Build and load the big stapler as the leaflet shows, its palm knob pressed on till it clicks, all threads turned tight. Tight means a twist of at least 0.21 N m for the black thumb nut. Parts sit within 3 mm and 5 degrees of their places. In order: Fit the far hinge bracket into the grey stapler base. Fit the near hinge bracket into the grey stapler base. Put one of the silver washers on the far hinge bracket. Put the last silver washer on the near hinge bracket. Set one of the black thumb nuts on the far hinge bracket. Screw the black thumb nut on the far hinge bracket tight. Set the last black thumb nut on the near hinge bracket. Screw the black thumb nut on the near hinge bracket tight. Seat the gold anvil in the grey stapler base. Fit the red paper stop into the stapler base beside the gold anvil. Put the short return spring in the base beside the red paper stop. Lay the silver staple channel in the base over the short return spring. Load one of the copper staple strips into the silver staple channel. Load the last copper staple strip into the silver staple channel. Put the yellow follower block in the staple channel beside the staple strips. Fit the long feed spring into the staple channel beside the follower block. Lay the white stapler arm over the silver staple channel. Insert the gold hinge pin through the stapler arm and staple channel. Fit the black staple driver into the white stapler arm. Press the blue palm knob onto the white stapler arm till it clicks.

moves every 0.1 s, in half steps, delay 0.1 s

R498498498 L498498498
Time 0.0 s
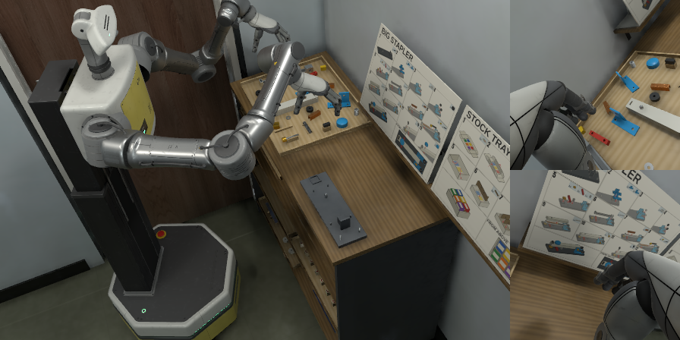C548 R505794568500600500600500493104t509490633i525612635m507613635r489613631e446758489 L469814681500600500400500507104t509510633i525388635m506387635r489387631e396835695

B502497502
B508489506
B517477512
B525466517
B532458522
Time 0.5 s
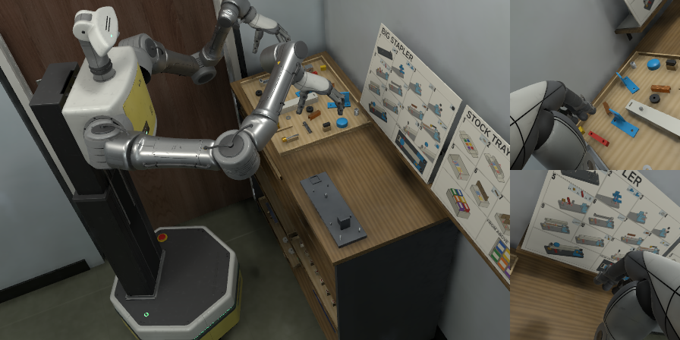C548 R510794566500600499600500496104t509490633i525612635m507613635r489613631e454758484 L470814677500600500400500504104t509510633i525388635m506387635r489387631e398835688

B536452525
B539448528
B539448528
B537451526
B533457523
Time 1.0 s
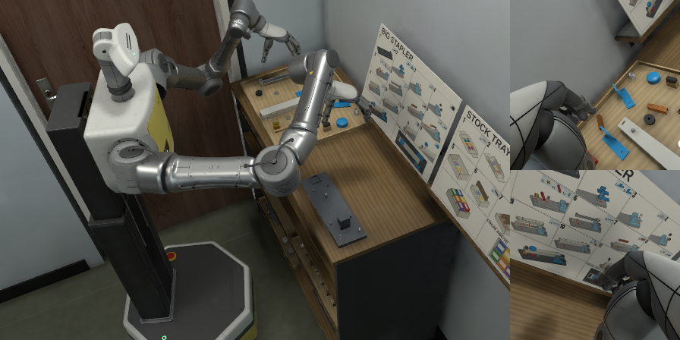C548 R530794554500600500600500506104t509490633i525612635m507613635r489613631e481758470 L480814661500600500400500494104t509510633i525388635m506387635r489387631e405835667

B527464519
B520474514
B510486507
hold
hold
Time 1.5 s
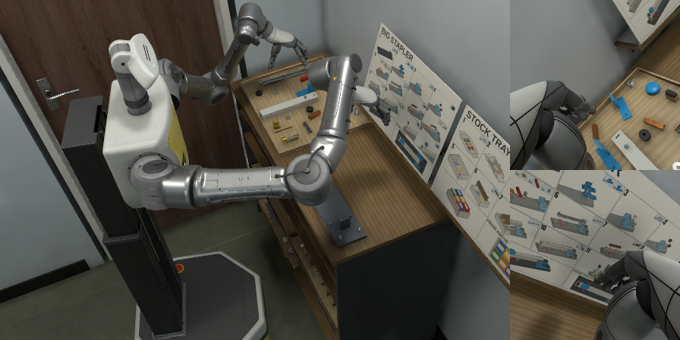C548 R538794550500600500600500510104t509490633i525612635m507613635r489613631e493758464 L484814656500600500400500490104t509510633i525388635m506387635r489387631e409835658

hold
hold
hold
hold
hold
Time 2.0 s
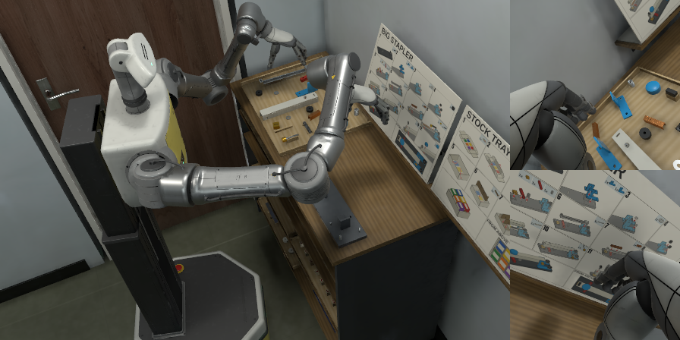C548 R537794551500600500600500510104t509490633i525612635m507613635r489613631e493758464 L483814656500600500400500490104t509510633i525388635m506387635r489387631e409835658

hold
hold
hold
R499500496
R499510496e500512502 L499508496e502510500
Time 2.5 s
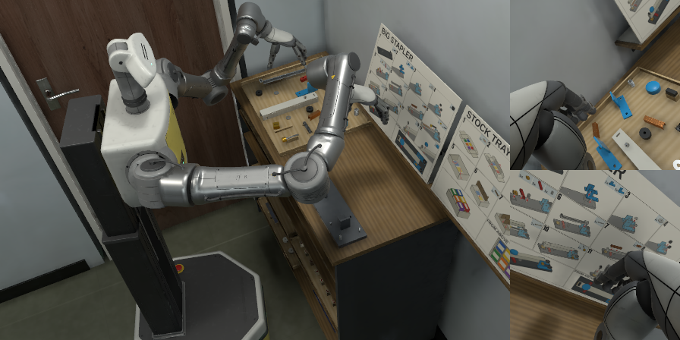C548 R537794551500600500600500510104t509490633i525612635m507613635r489613631e493758464 L483814656500600500400500490104t509510633i525388635m506387635r489387631e409835658

R497524496e501528504 L498524498e502526500
R498536498e501542504 L498536498e502540500
R498536498e501542504 L498536498e504540501
R498526498e500532502 L498526498e504528501
R497510496
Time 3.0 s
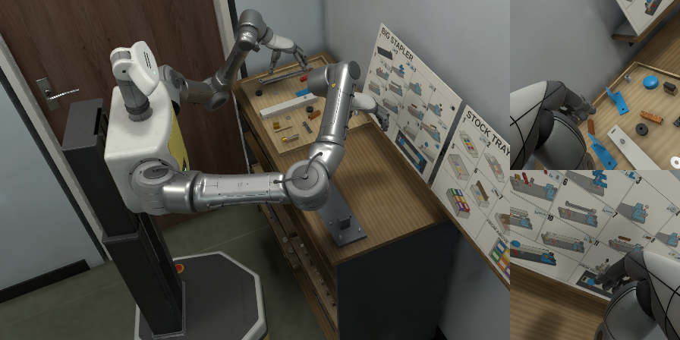C548 R537802551500600500600500510104t509490633i525612635m507613635r489613631e493766464 L483823657500600500400500490104t509510633i525388635m506387635r489387631e409843658

L497498496
hold
hold
hold
R498500498
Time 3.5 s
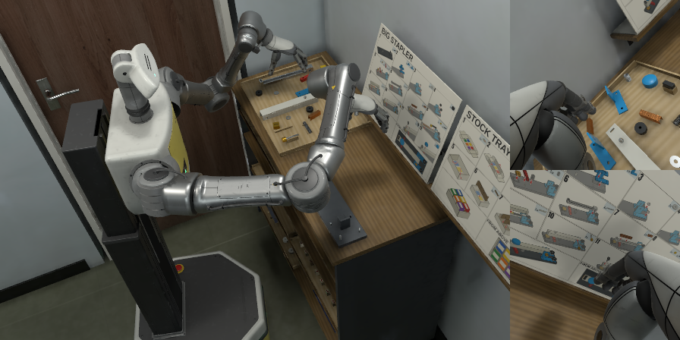C548 R537802551500600500600500510104t509490633i525612635m507613635r489613631e493766464 L483822656500600500400500490104t509510633i525388635m506387635r489387631e409843658

Lr500504501
Lr499525499
Li501500500r499561478
Lr500562450
Lr502536445
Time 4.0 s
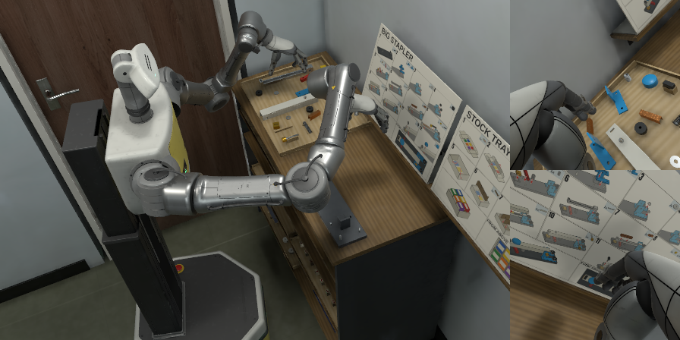C548 R537802551500600500600500510104t509490633i525612635m507613635r489613631e493766464 L483822656500600500400500490104t509510633i526388635m506387635r488448607e409843658

hold
hold
Lr501500496
hold
L506498491502508502500r500500499
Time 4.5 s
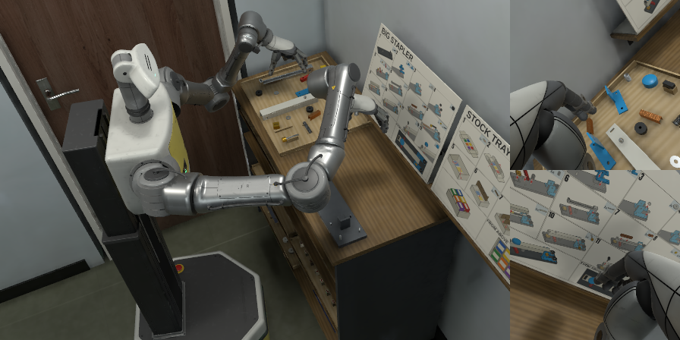C548 R537802551500600500600500510104t509490633i525612635m507613635r489613631e493766464 L483822656500600500400500490104t509510633i526388635m506387635r490457572e409843658

L524500477505524507500
L546504461510546512500
L564506448513566516500e551450523
L572508436514584520500e560432530
L571510432514596524500e567414533
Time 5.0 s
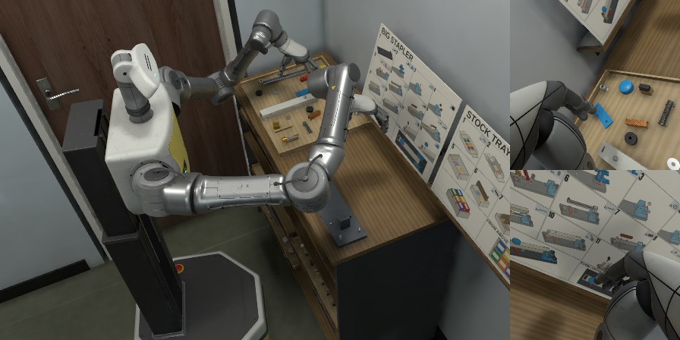C548 R537803551500600500600500510104t509490633i525612635m507613635r489613631e493766464 L495824647490599512407487534104t509510633i526388635m506387635r489457572e419833662

L566512437511602525500e568402530
L556512451504602524500e566390531
L545508470496598523500e558378530
L533502494489586518500e544374529
L525490514480572512500e533372525
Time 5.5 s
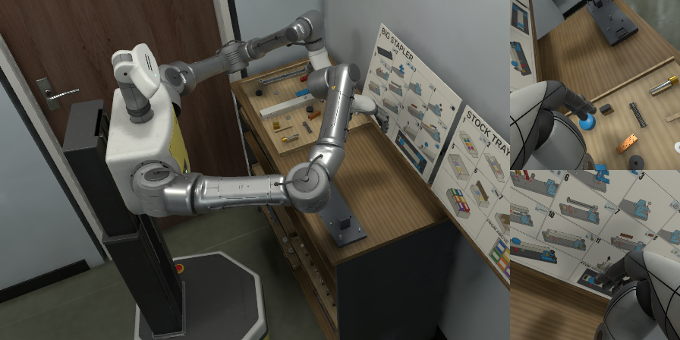C548 R537802551500600500600500510104t509490633i525612635m507613635r489613631e493766464 L509827638485595526469470590104t509510633i526388635m506387635r489457572e434804670

L518480531475556507500e522382518
L514468546471540499500e513392514
L513462552470526493500e500402512
Re501504506 L511458551473516487500e497416509
Re501504506 L508460545479510485500e495436505
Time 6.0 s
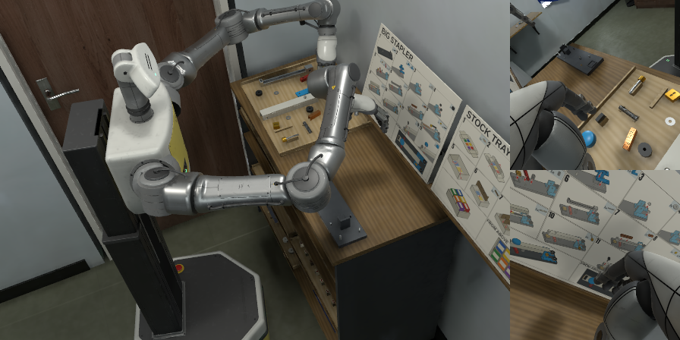C548 R537803551500600500600500510104t509490633i525612635m507613635r489613631e493766464 L514821648493599507502493600104t509510633i526388635m506387635r489457572e436777675

L504468536485506486500e498456502
L502480520490502492500e498476498
L499490506
hold
hold
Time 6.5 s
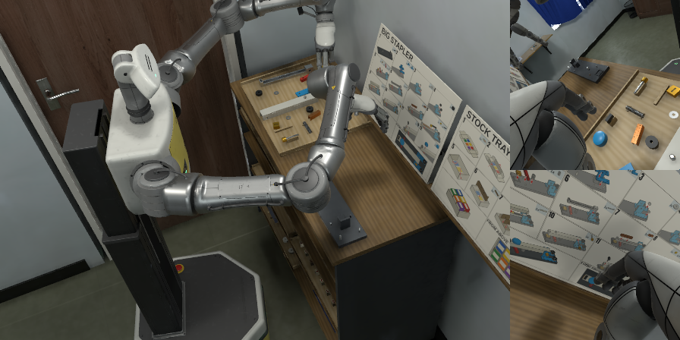C548 R537802551500600500600500510104t509490633i525612635m507613635r489613631e493766464 L515816653499600500505501600104t509510633i526388635m506387635r489457572e434771676

hold
L498496498
R496498487 L500498498t501495501i500504501m500503500
R489496463 L504504497502500498500t501492501i500507501m500507500
R484496436 L510512498501500494500t502490500i500510500m500509500
R478496411 L514514498501500494500t502490500i500510500m500510500
R475498395 L514516499499500494500t502490500i500510500m500510500
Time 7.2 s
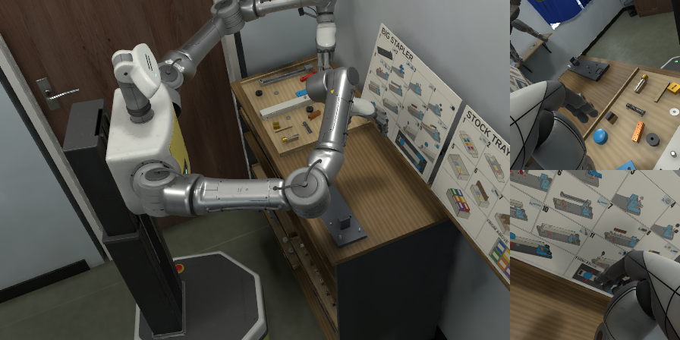C548 R534802540500600500600500510104t509490633i525612635m507613635r489613631e490766453 L517819654502600500505500600084t511498634i526399636m506397635r489457572e435772675

R474498389 L518520499499500492500t502490500i500510500m500511500
R474500389 L520524500500500490500t502490500i500510500m500511500
R474498389 L521526502502500489500t502490500i500510500m500511500
R474498389e450510405 L523526502500500490500t502490500i500510500m500511500
R474498389 L524526500500500490500t502491500i500510500m500511500
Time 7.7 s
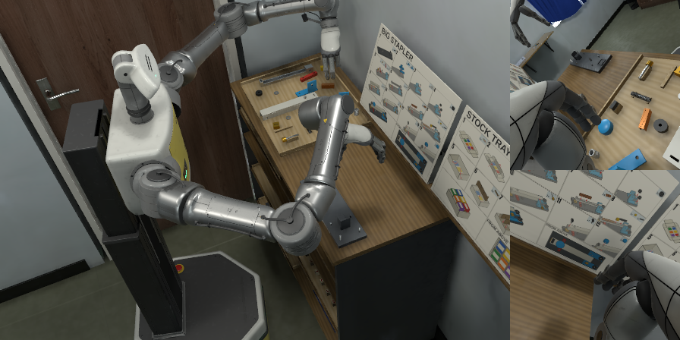C548 R529802515501600500600499510104t509490633i525612635m507613635r489613631e480767426 L523824654509600500505500600054t513484634i526414636m506413635r489457572e437776674

R476500387 L524526500500500490500t501491500i500510499m500511500
R474498387 L523528502500500490500t501491500i500511499m500510500
R474498389 L523528502500500488500t501491500i500511500m500510500
R474498391 L523528502502500487500t501492500i500504500m500505500
R474498391 L520528500500500490500t500497500i500504500m500504500
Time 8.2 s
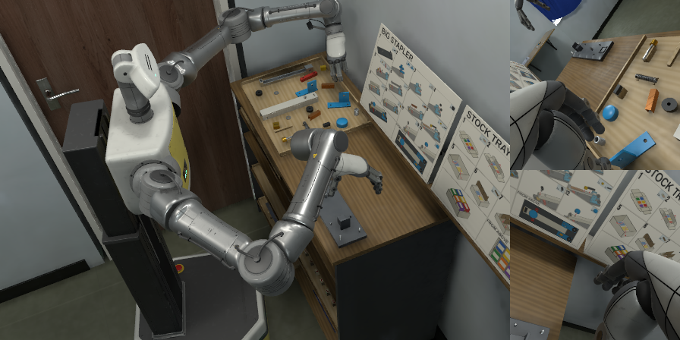C548 R522802487500600500599500510104t509490633i525612635m507613635r489613631e460765403 L530832655518598499505500600024t515470634i526431635m506430635r489457572e440781672

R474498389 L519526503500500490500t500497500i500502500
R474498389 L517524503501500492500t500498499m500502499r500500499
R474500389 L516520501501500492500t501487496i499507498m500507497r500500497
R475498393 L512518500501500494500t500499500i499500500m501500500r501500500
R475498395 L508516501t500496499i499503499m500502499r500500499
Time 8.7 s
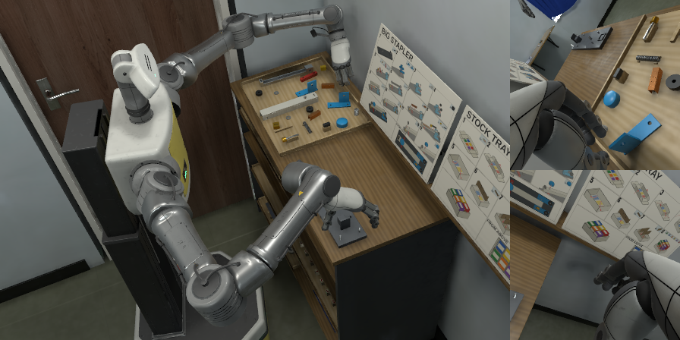C548 R516802459500600500599500510104t509490633i525612635m507613635r489613631e433758388 L535839655525597499505500600008t517461632i525436634m506436634r489457570e442785669

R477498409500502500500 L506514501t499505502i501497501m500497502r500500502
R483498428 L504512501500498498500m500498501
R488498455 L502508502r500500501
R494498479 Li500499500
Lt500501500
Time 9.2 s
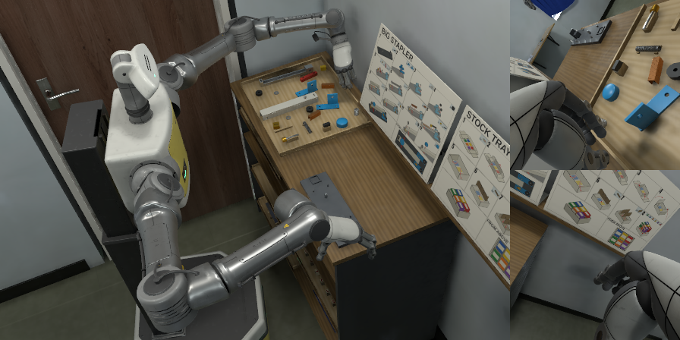C548 R512802441500600500600500509104t509490633i525612635m507613635r489613631e417750385 L537842656526597499504500600015t516465634i526434635m507433635r489457572e444786668

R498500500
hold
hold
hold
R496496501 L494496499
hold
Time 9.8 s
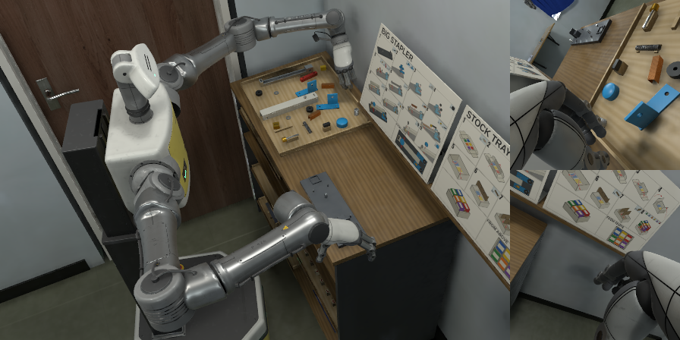C548 R512802440500600500600500509104t509490633i525612635m507613635r489613631e417750385 L537842656526597499504500600017t516466634i526433635m507433635r489457571e443786669

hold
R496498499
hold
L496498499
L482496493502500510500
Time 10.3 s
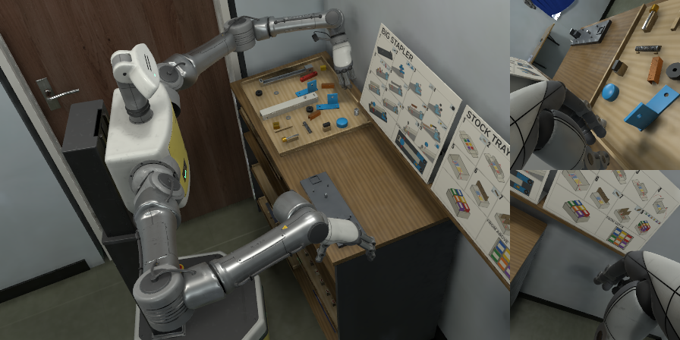C548 R512802440500600500600500509104t509490633i525612635m507613635r489613631e417749385 L537842656526597499504500600017t516466634i526433635m507433635r489457571e443786669

L465496488502498520500e504488499
L454496482501496526500e500488502
L452498480499496529500e502490500
L456500481499496527500
L465500486500498520500
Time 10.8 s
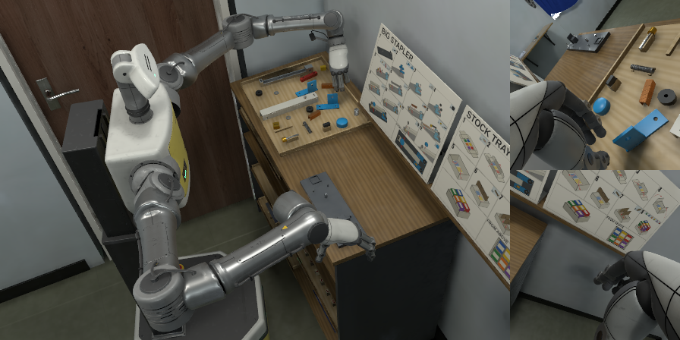C548 R511802440500600500600500509104t509490633i525612635m507613635r489613631e417750385 L527842652507600500502500600017t516466634i526433635m507433635r489457571e442783670

L478500492500498512500
hold
hold
hold
hold
hold
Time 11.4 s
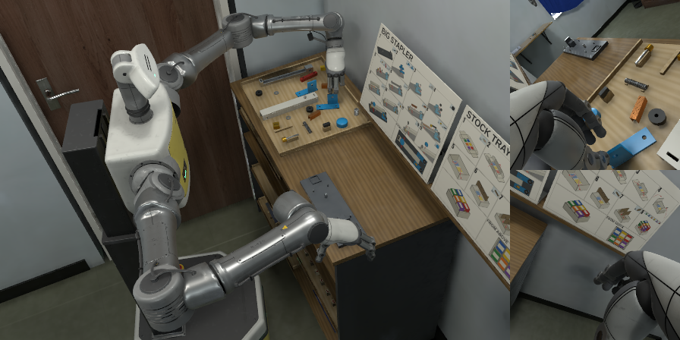C548 R512802440500600500600500509104t509490633i525612635m507613635r489613631e417750385 L523842650500600500501500600017t516466634i526433635m507433635r489457571e441783670

hold
L500498500
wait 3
L496510501
L494522501
L494530501
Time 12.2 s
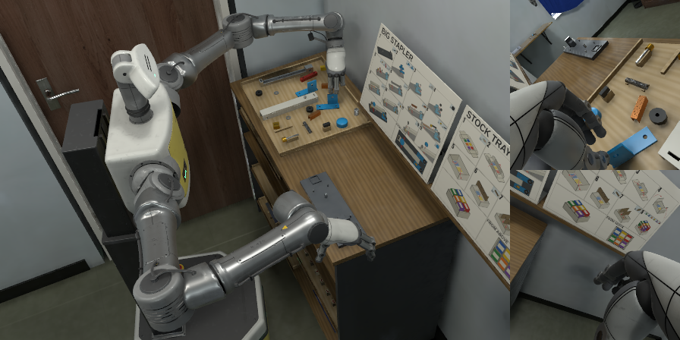C548 R512802440500600500600500509104t509490633i525612635m507613635r489613631e417750385 L523843651500600500501500600017t516466634i526433635m507433635r489457571e442785670

L496530501
L498528500
L498522498
L498510498
hold
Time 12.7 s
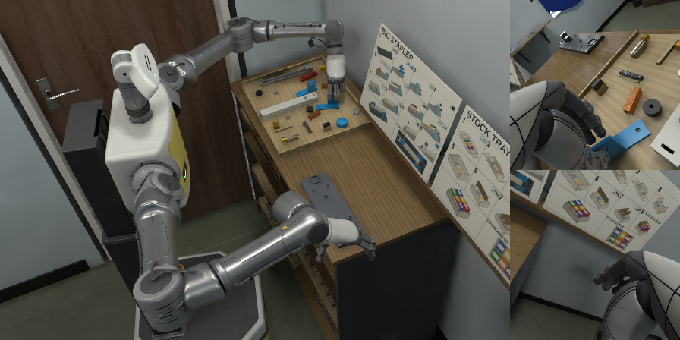C548 R512802440500600500600500509104t509490633i525612635m507613635r489613631e417750385 L523851650500600500501500600017t516466634i526433635m507433635r489457571e442788669

hold
Lt500499500i500501500m500502500
Lt501496500i500504500m500505500
Li500504500
Lt501496500i500505500m500505500
Lt500497500i500505500m500505500
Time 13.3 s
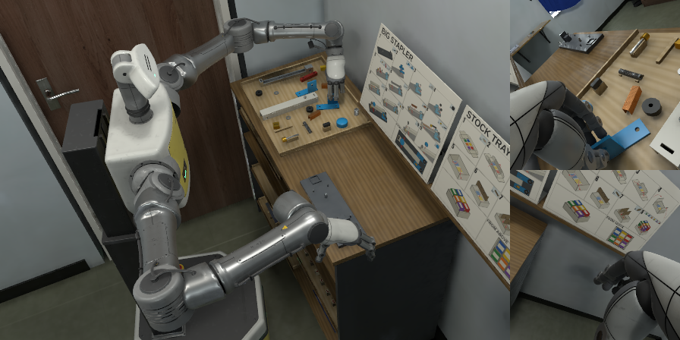C548 R512802440500600500600500509104t509490633i525612635m507613635r489613631e417750385 L523851651500600500501500600009t516462634i526437635m507437635r489457571e442788669

Lt500497500i500505500m500505500
Lt501497500i500505500m500505500
Lt500499500i500501500m500501500
Lt501491497i499503498m500503497r500500498
Lt502482493i498507496m499507495r500500497
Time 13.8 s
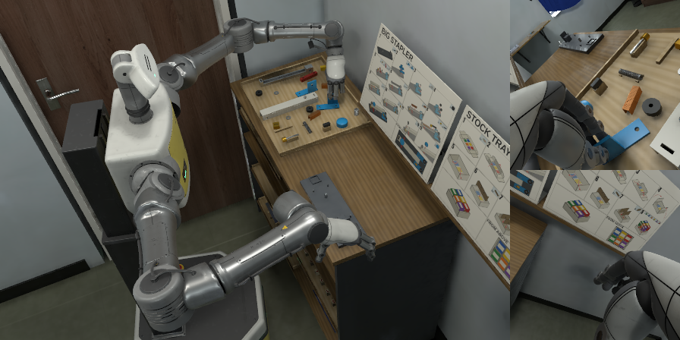C548 R512802440500600500600500509104t509490633i525612635m507613635r489613631e417750385 L523850650500600500501500600003t517461635i526442636m507442636r489457571e442788669

Lt502478491i497510496m499510495r500500497
Lt502480492m499510495r500500497
Lt502481492r500500497
Lt502481492r500500497
Lt501481492r500500497
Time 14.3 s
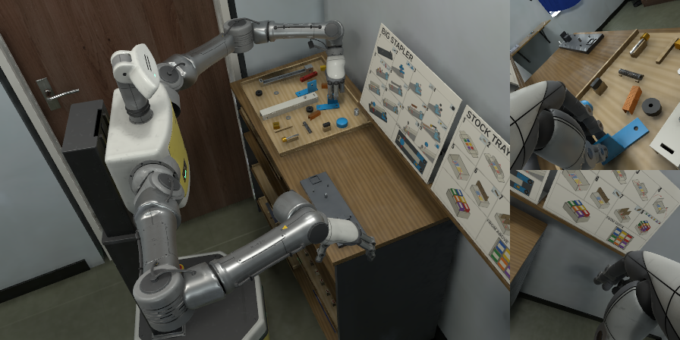C548 R512802440500600500600500509104t509490633i525612635m507613635r489613631e417750385 L523851651500600500501500600000t517458633i525442635m507443635r489457566e442788669

L498494500t501481492r500499497
L496476499t501481492r500499497
L489454498t501481492i498511495
L469430487t501481492r500499498
R496498501 L449420475500498498500t501481492e450452537
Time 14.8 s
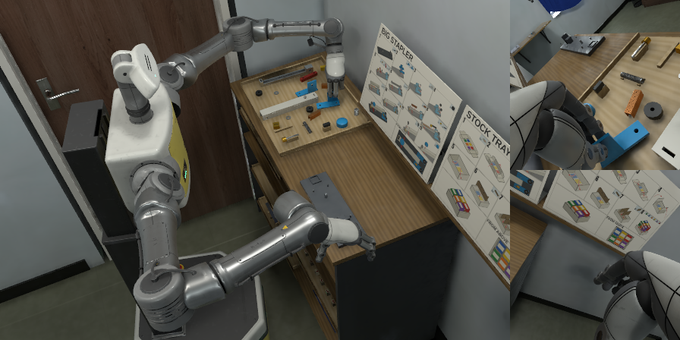C548 R512802440500600500600500509104t509490633i525612635m507613635r489613631e417750385 L522845650500600500501500600000t517458633i525442635m507443635r489456562e439784672

L448430448498484498500t501481493r500499499
L460450424498470500500t501481493r500498499
L479470406498462500500t501481493
L494484397498460500500t501481492i498510496
L501492394496458501500t501481492
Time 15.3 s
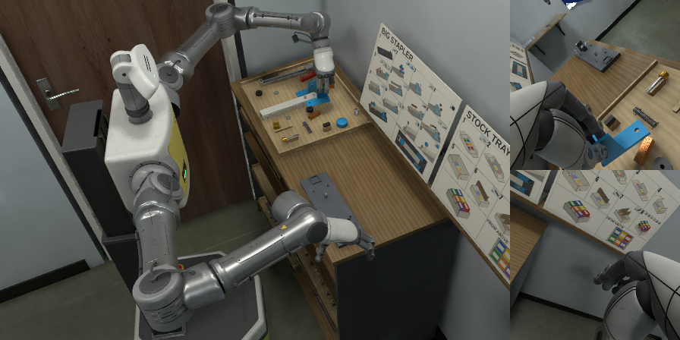C548 R511802440500600500600500509104t509490633i525612635m507613635r489613631e417750385 L513831633501600501480499598000t517458634i525442635m507443635r489453560e427776679

L505496393496458499500t500481492e508492499
L506498395498458498500t500481493
L506500395498458498500t500481493
L507500393498460498500t500481493
L507498393497460496500t500481492
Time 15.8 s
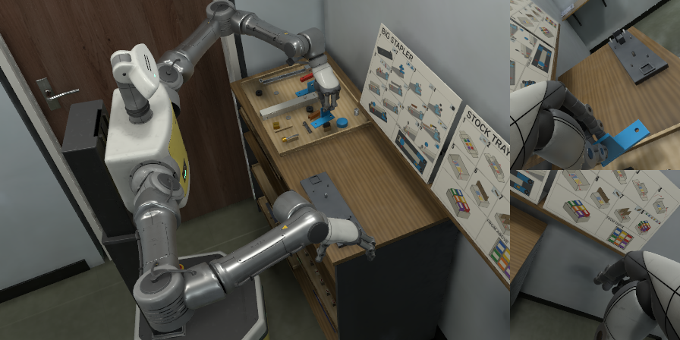C548 R511802440500600500600500509104t509490633i525612635m507613635r489613631e417750385 L515831607500600500446500584000t517458634i526442635m507443635r489453560e431775677

L507498393497460496500t500481492
L507498393497458496500t500481492
L507498393498458498500t500481493
L507500393500460498500t500481493
L508500395500460498500t500481493
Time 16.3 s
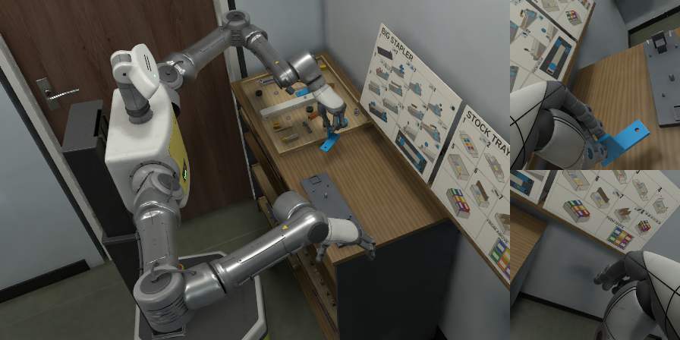C548 R512802440500600500600500509104t509490633i525612635m507613635r489613631e417750385 L517831580501600499420501560000t517458634i526442635m507443635r489453560e447785666

L506498395499460496500t500481492
L506498397500460498500t500481492
L506498397500460498500t500481492m499509496
L508498397500460498500t499481493e575520385
L506498397500458498500t499481492e569514378
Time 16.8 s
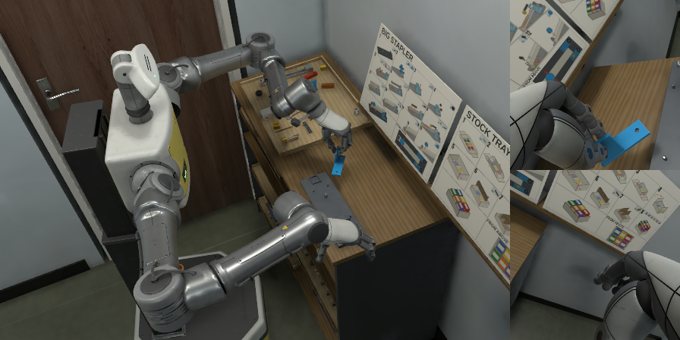C548 R512802440500600500600500509104t509490633i525612635m507613635r489613631e417750385 L519831553502600500404502528000t517458633i526442635m506442635r489453560e466794642

L506498397500460498500t499481492e562510369
L506500397502460498500t499481492m500509495e551512367
L506500397502460498500t499481492e542506362
L506502397500460498500t499481492e532504360
L506506399500460498500t499481492e521504358
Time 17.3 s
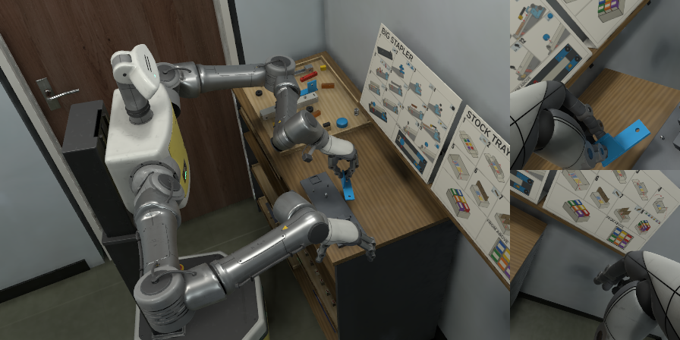C548 R512802440500600500600500509104t509490633i525612635m507613635r489613631e417750385 L522832527503600501400503492000t517458633i526442635m507443635r489453560e478796608

L505512406500462498500t499481492e513492368
L502526433500474498500t499481493e508480407
L502536463t499481493e506474452
L500536490500498500500t499481493e503484483
L498526500500500500500t499481492e501494494
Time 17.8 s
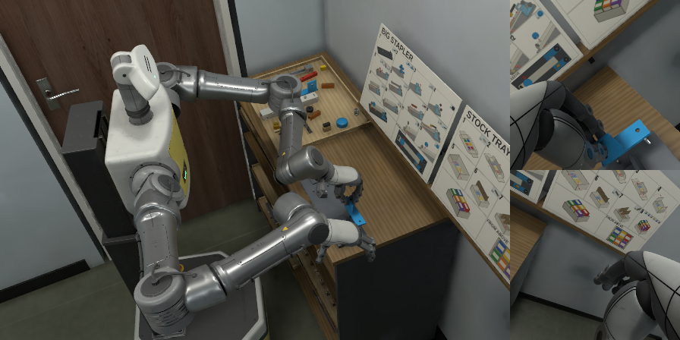C548 R512802440500600500600500509104t509490633i525612635m507613635r489613631e417750385 L523838509503600502405504470000t517458634i526442635m507443635r489453560e480792588

Lt499481492e500496500
Lt499481492
Lt499481492
Lt499481492
Lt499481492
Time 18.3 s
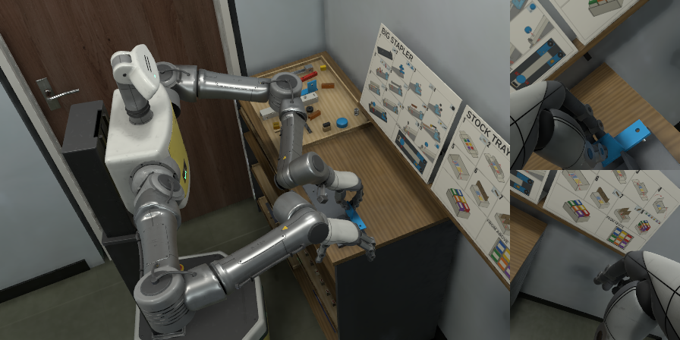C548 R512802440500600500600500509104t509490633i525612635m507613635r489613631e417750385 L523840509503600502405504470000t517458633i526442635m507443635r489453560e480791588

Lt499481493
L496498503t499481493
L497498505t499481492
Lt499481492
Lt499481492
Lt498481492
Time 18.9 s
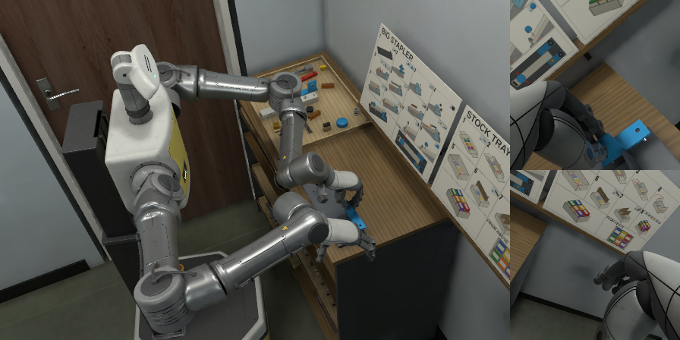C548 R512802440500600500600500509104t509490633i525612635m507613635r489613631e417750385 L523840509503600502405503470000t517458633i526442635m507443635r489453560e480792589

Lt498481492
L496500501500500498500t498481492
L492504501499500496500t498481493e502492498
L490506502501500492500t498482493e502488500
L491506504501500492500t498481492e502486502
L491508504501500494500t498481492e502488500
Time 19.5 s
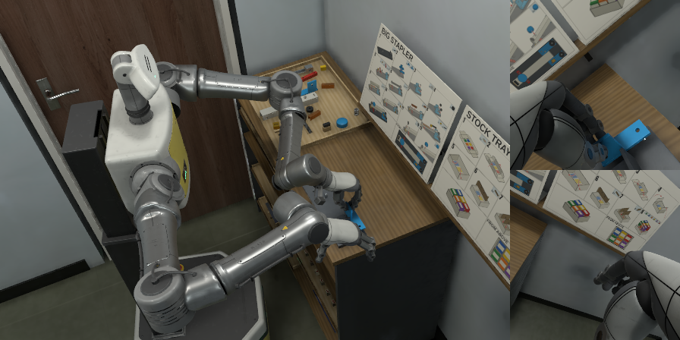C548 R512802440500600500600500509104t509490633i525612635m507613635r489613631e417750385 L522842509507600502405508470000t517458633i526442635m507443635r489453560e481790589

L495506505t498481492
Lt498481492
L499502504t498481493
L498502502t498482493
L498504502t498481493
